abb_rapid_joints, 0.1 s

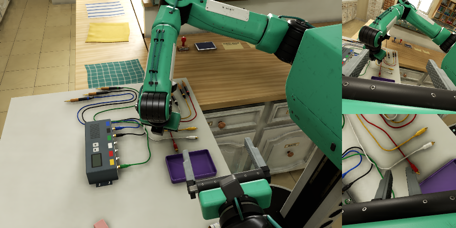R joints 104 31 -115 101 104 -101 10, 525 -218 109, -28 -42 -86, -82 57 -1, 26. L joints 46 20 -10 105 -64 86 -26, 528 97 351, -21 -97 -7, -97 20 16, 110. Torso joints 627. Camera 741 387 769, -27 -68 -68, -94 34 3
T_ROB_R: MoveAbsJ [104.5,31.0,-114.8,100.5,104.0,-101.2,9.8], vmax, fine, tool0;
T_ROB_R: g_MoveTo 25.7;
T_ROB_L: MoveAbsJ [45.7,20.3,-10.1,105.0,-64.5,85.9,-25.9], vmax, fine, tool0;
T_ROB_L: g_MoveTo 110.0;
Set_torso [627.3];

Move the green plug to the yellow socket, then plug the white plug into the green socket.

T_ROB_R: MoveAbsJ [103.8,35.2,-114.1,101.5,110.3,-99.1,25.5], vmax, fine, tool0;
T_ROB_L: MoveAbsJ [45.4,20.3,-10.1,105.0,-64.5,85.9,-26.1], vmax, fine, tool0;
Set_torso [629.7];
